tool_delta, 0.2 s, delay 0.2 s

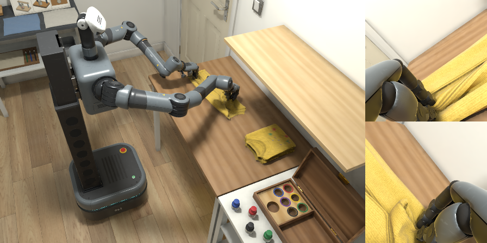R 307 1271 1419, 3 100 4, 62 -5 78, 0, tips 17 38 124, 24 52 125, 6 51 126, -13 48 121. L 112 1272 1598, 24 96 17, -77 29 -57, 0, tips 16 -37 124, 24 -51 125, 6 -50 125, -13 -48 121. Base. Camera 1300, 2 72 69, 100 -3 0

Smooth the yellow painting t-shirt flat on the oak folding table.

R503493477501496504501t506540478i498479489m500485492r500500500 L500499489498500502500t507460478i498525487m500512492r500500500 B500500500
